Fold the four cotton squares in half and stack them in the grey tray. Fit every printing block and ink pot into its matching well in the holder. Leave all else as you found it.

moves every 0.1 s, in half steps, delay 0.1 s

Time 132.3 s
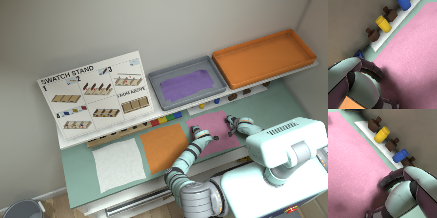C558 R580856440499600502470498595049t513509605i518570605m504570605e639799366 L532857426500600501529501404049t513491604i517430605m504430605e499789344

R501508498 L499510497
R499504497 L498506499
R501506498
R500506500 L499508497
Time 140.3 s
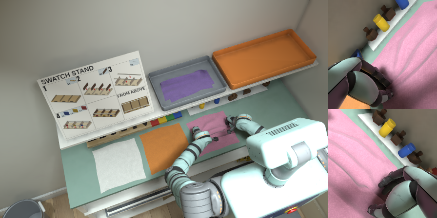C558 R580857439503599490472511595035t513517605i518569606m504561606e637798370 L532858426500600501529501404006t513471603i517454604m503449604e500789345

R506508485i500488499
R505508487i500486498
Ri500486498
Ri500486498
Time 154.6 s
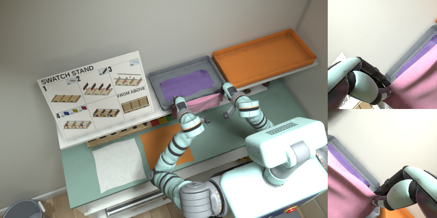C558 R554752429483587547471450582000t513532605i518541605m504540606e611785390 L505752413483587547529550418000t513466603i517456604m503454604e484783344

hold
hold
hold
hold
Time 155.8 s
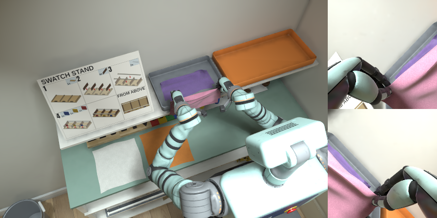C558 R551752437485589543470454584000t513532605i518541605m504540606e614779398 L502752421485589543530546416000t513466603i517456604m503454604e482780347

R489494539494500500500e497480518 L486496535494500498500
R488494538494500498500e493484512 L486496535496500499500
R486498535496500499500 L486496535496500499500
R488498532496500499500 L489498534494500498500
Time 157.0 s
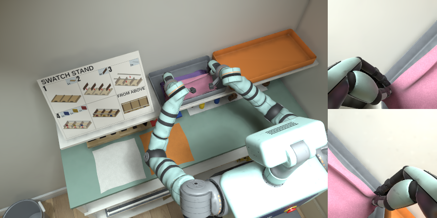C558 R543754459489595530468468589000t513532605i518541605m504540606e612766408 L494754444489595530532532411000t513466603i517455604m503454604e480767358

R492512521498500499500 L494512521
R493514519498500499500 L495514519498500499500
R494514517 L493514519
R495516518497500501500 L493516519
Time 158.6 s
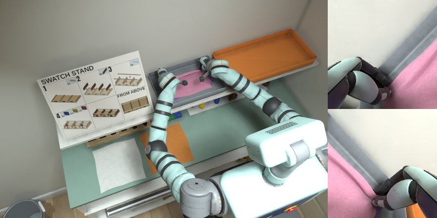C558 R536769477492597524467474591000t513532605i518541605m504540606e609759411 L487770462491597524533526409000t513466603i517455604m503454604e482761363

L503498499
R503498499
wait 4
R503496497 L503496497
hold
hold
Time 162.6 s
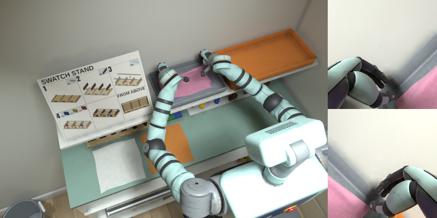C558 R537757476489595530468468589018t513524605i518554605m503555605e609755413 L489757459489595530532532411017t513475604i517446605m503446605e480759364

R523478429502500501500 L524478432
R522484427504500501500 L523484428502500501500
R521494422e506538479 L521492422504500501500
R522500421503500499500 L520498420
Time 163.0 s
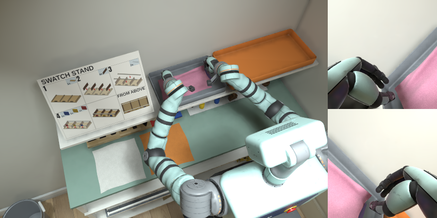C558 R541753461488594533468465588018t513524605i518554605m503555605e612763409 L494753444488594533531535412017t513475604i517446605m503446605e479766358

R521502418503500499500 L521502418502498501500e502538467
R520502415502500501500e500538472 L521504416502498501500
R518504415502502501500e507526481 L520504415501500503500
R520506415502502501500e509520486 L521504418501500503500
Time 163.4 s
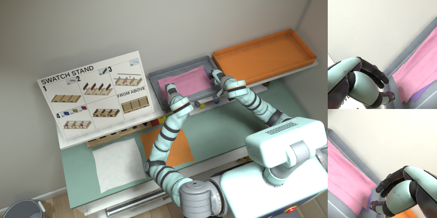C558 R546753443487592536469462587018t513524605i518554605m503555605e612772403 L498754426488592536531538413017t513475604i517446605m503446605e480775350

R518506419502500501500e508518486 L520506420502500501500
R517510423503500499500e497526475 L518510425
R512524436499500497500e492532465 L511522438
R503540454493500497500e498534465 L505540453494500500500
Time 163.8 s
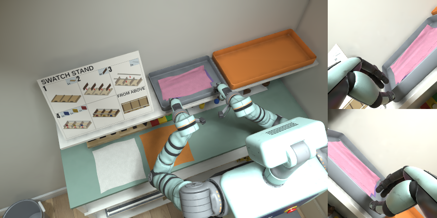C558 R550756426486591538469459586018t513524605i518554605m503555605e614777399 L502756409487592538531540414017t513475604i517446605m503446605e483783342

R495552468489500496500e507526475 L497554469488500498500
R491562479489500496500 L493564480487500495500
R491568486489500496500 L491568486489500496500
R492564486489500496500 L491564486489500496500
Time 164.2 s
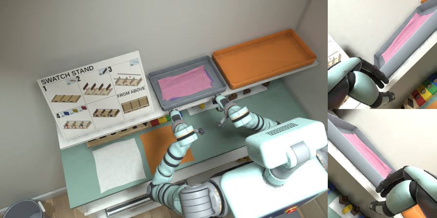C558 R548769420489594532468466589018t513524605i518554605m503555605e616783394 L501769403489594531532533411017t513475604i517446605m503446605e482789331

R496548488491500496500 L494546487491500496500
R497528490 L499526491
R500510494497500501500e507498505 L500510496498500499500
L501502498
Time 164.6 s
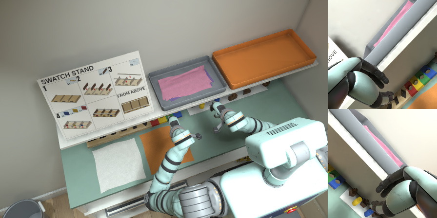C558 R547779418491596527468472590018t513524605i518554605m503555605e619786391 L499778400491596526532528410017t513475604i517446605m503446605e479791321

hold
hold
B500501500
B500510500
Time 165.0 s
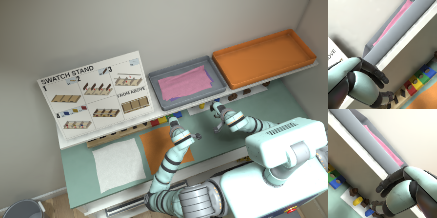C558 R547779418490596526468472591018t513524605i518554605m503555605e620785392 L499779401491596526532527409017t513475604i517446605m503446605e479791321

R501498498 B500524500
B500538500
B500547500
B500549500
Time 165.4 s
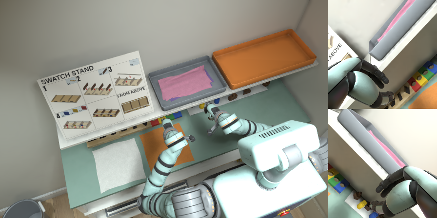C558 R537779414490596526468472591018t513524605i518554605m503555605e610785389 L489778397490596526532527409017t513475604i517446605m503446605e469791317

B499544500
B499532500
B500515500
R526498506499500502500
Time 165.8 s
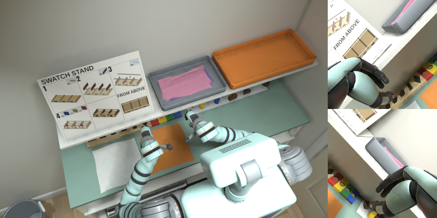C558 R517779407491596527468472590018t513524605i518554605m503555605e593785382 L469779389492596526533528410017t513475604i517446605m503446605e453791311

hold
hold
hold
hold
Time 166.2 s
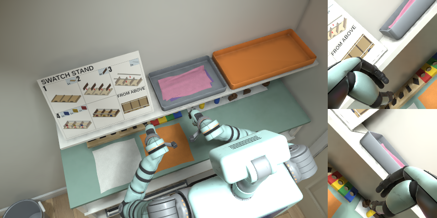C558 R521779409490596526468472591018t513524605i518554605m503555605e593785382 L474778391491596526532527409017t513475604i517446605m503446605e452791312

hold
hold
hold
hold
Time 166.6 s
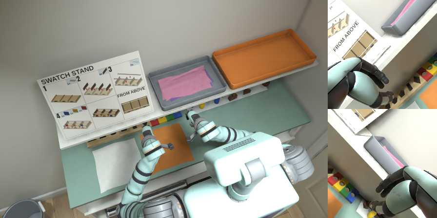C558 R519779407491596526468472590018t513524605i518554605m503555605e592785382 L471779390491596526532527409017t513475604i517446605m503446605e452791311

R503510499t500498500i500502500m500501500 L503508499t500502500i500498500m500498500
R497524497498500499500t500494500i500507500m500506500 L497526497498500499500t500507500i500493500m500493500
R496548499496500499500t500494500 L496550499496500499500
R494570500496500499500m500505500e535496509 L496570499496500499500
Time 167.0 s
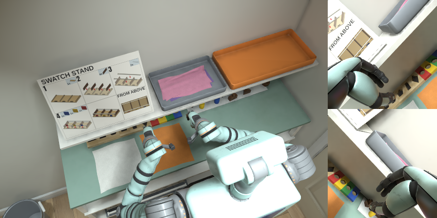C558 R519783408491596525468473591024t513521605i518558605m503558605e593785382 L471783391491596525533526409024t513479604i517442605m503442605e451791309

R496578500494500498500e532494510 L498578499496500499500
R497578501494500500500e526496506 L497578501494500498500
R497580501494500500500e520498503 L497578501494500498500
R497580501494498500500e516500502 L497578501496500499500
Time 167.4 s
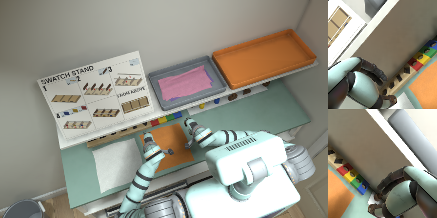C558 R518801408493597521468477592030t513518605i518561605m503561605e600785384 L470801391492598521533522408031t513482604i517439605m503439605e449791300

R496578500494498500500e511500500 L497580501496500499500
R496576500494500498500e504500500 L497578501494500498500
R494572504496500499500e497498501 L494572504494502498500
R494566510496500500500e493498502 L494566510
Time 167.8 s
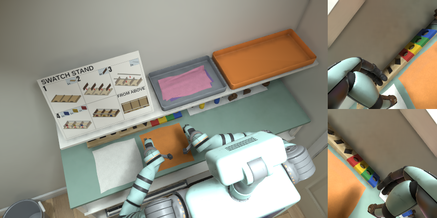C558 R516820408494598517467482593030t513518605i518561605m503561605e602785384 L469820392494598517533518407031t513482604i517439605m503439605e449791296

R494558517e490498503 L494558517498502499500
R493554519498502499500e486498503 L491554522
R492554521496502499500e481498504 L491552524498502499500
R490550520e480496503 L491550524496502499500
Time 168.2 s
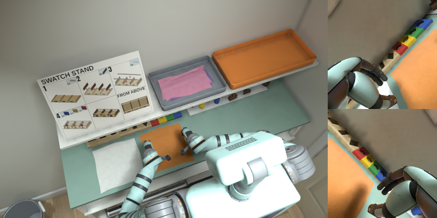C558 R514834412495599515468484593030t513518605i518561605m503561605e599785384 L467834396494599515532516407031t513482604i517439605m503439605e449791298

R493548519497502501500 L492550521
R496546516 L494544517
R496542509 L496540511500502500500
R497534507500500500500 L499534508
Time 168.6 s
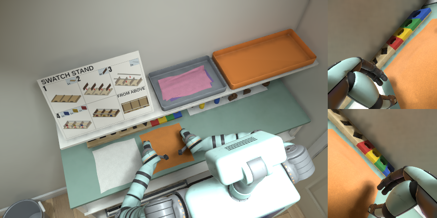C558 R513845417496599513469486594030t513518605i518561605m503561605e595784384 L465845401495599513531514406031t513482604i517439605m503439605e450792303

R499524504 L499524504
R502512501 L500514500
R503504499
hold
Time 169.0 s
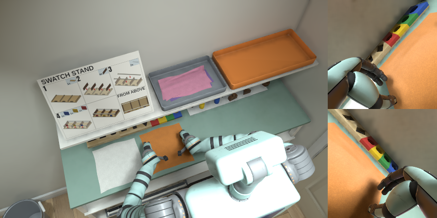C558 R512851418496599513469486594030t513518605i518561605m503561605e592785382 L465851402495599513531514406031t513482604i517439605m503439605e452792305

R501496498
hold
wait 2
R503500499 L503500499
R504506500 L504506500
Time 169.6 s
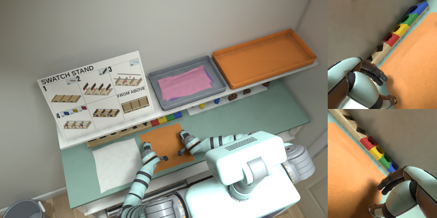C558 R512851418496599513469486594030t513518605i518561605m503561605e592785382 L465851402495599513531514406031t513482604i517439605m503439605e452792305

R508512501 L508512501
R510518502e499498502 L510518502
R510520502 L508518501
R506516500 L506516500
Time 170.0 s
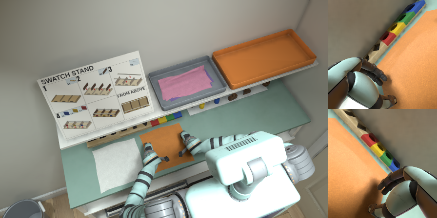C558 R514855418496599513469486594030t513518605i518561605m503561605e592785382 L466854402495599513531514406031t513482604i517439605m503439605e454793306

R504512500 L504512500
R503510499 L500510500
R501506498 L500506500
R503504499 L501504498
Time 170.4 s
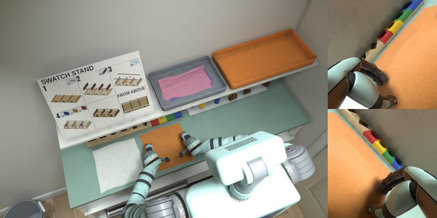C558 R514857418495599513469486594030t512518604i518561605m503561605e591786381 L467857402495599513531514406031t513482604i517439605m503439605e455794307

Rt501499500
hold
Rt501498500
Rt501497501 Lt500502501
hold
L499502502
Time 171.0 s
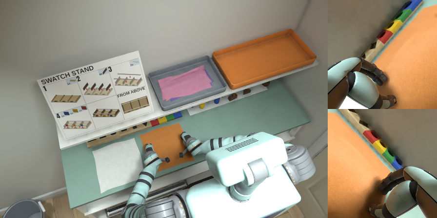C558 R514858418495599513469486594030t512519604i518561605m503561605e591786381 L467857402495599513531514406030t512482604i517439605m503439605e455794307

R500504504 L499504504
R499504508 L497504507
R498504512t501497500 L496504509
R497504514 L496504511t501500500
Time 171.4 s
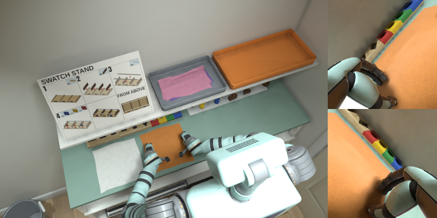C558 R514857419496599513469486594032t512516605i518561605m503561605e590785382 L467857403495599513531514406033t512485605i517439605m503439605e455794308

R497506514t501501500 L495506513t501498500
R497506514t502504500 L494506515t502495500
R496506516t502507500 L492506514t502492500e497494514
R495506518t502510500 L492506516t502489499
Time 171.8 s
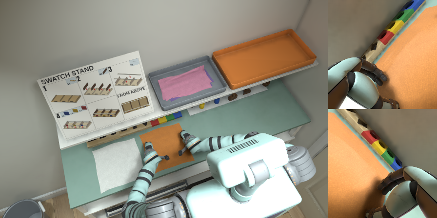C558 R513857421496599512469487594039t512509605i518561605m503561605e589784382 L466857405495599513531513406040t512491605i517439605m503439605e456793310

R497506518t503513499 L494506517t502487499
R497506520t503515499 L494506517t501485499
R497506520t503517499 L494506517t501484498
R495506518t502517498 L494506517t501484498
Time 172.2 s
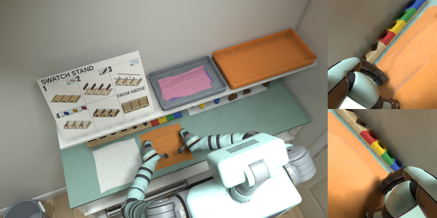C558 R512857423496599512469487594038t513511605i518561605m503561605e587783383 L465857407496599513531513406037t513489605i517439605m503439605e455792313

R496506516t502516498 L494506517t501485498
R498506516t502514498 L494504515t501488498
R496504516t501511498 L496502516
R497502514 L496502511t501495499
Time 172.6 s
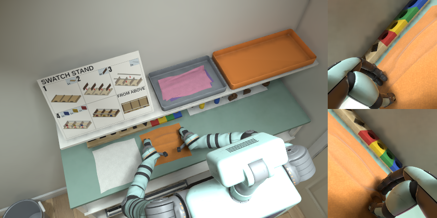C558 R511858426496599512469487594027t514521604i518561605m503561605e585783383 L464858410495599513531514406025t513476604i517439605m503439605e455791316

Rt500506499 L498500506t501499500
Rt500502500 Lt500501500
Rt499500500 Lt500502500
Rt499498501 Lt500503501
Rt499496501 L500500500t500504501
Rt499495501 L500500500t499505501
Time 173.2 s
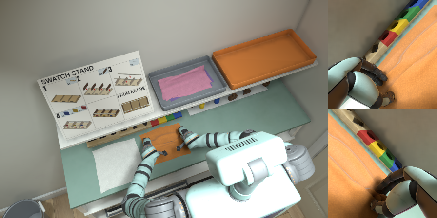C558 R511858427495599513469486594023t514525603i518561605m503561605e584782383 L464858412495599513531514406024t514476603i517439605m503439605e456791317

Rt499500501i500498500m500497500 Lt499501501i500503500m500502500
Rt499501501i500496500m500495500 Lt499499501i500505500m500504500
Ri500496500m500495500 L500500500i500505500m500504500
R504502501t499502500i500496500m500495500 Lt499498500i500505500m500505500
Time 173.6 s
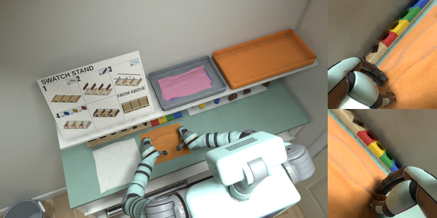C558 R511858427495599513469486594021t514525604i518559605m503559605e584782383 L464858412495599513531514406023t513477604i517441605m503440605e456791317

Rt499503500i500496500m500495500 L499502502t499497500i500505500m500504500
Ri500496500m500495500 Li500505500m500504500
Rt499503500i500496500m500495500 Lt500496500i500506500m500505500
Rt499504500i500495500m500495500 Lt500495500i500506500
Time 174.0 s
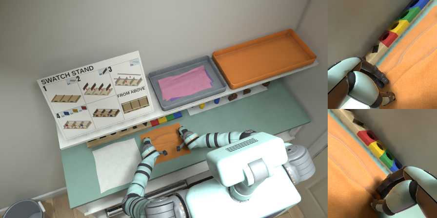C558 R511858427495599513469486594014t514527604i518554605m503553605e584782383 L464857412495599513531514406017t513476605i517447606m503446605e456791317

Rt499504500i500495500m500495500 Li500506500m500505500
Rt499505500i500495500m500494500 Lt500499500i500506500m500505500
Rt499506500i500495500m500494500 Li500506499m500505500
Rt499502499i500495500m500494499 Li500506499m500505500
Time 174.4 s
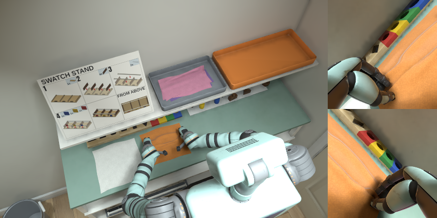C558 R511858427495599513469486594007t514528605i518549605m503547606e584782383 L464857412495599513531514406010t513475605i517454606m503451605e456791317

Ri500495500m500494499 Li500506498m500505500
Ri500495500m500494500 Li500504499m500505500
Ri500494499m500496500 Lm500505500
Lm500505500
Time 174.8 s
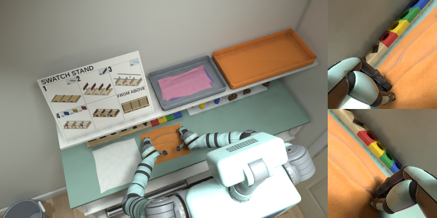C558 R511858427495599513469486594002t514527605i518544606m503540606e584782383 L464857412495599513531514406005t513476605i517461604m503457605e456791317

Rt499507499i499497499 Lt500492498m500501499
Rt499512497i499495498m501497498 Lt500487497i500503499m500501498
Rt500516495i499493497m501495497 Lt501484496i499505498m500502498
Ri499492497
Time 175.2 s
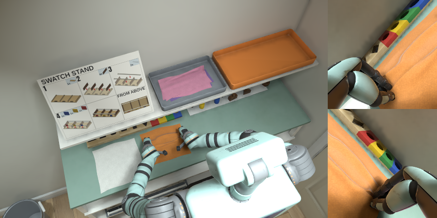C558 R511858427495599513469486594001t514527605i518542605m503540606e584782383 L464858412495599513531514406001t513474605i518461604m503460605e456791317

hold
Lt501486496i500506497
hold
Li500507497
